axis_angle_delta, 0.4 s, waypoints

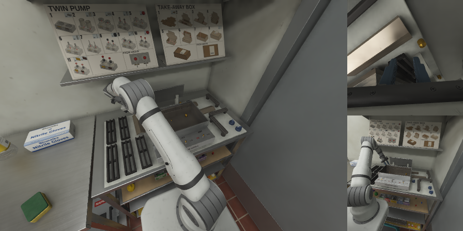R 693 131 980, 2 -50 -87, 89 -38 24, 32. Base. Camera 2 122 1542, 68 -25 -68, -35 -94 0

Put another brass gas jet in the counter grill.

position: 5.1 -2.4 -0.8; rotation: 0.10 0.94 0.33 15.1
base: 0.0 0.0 0.0
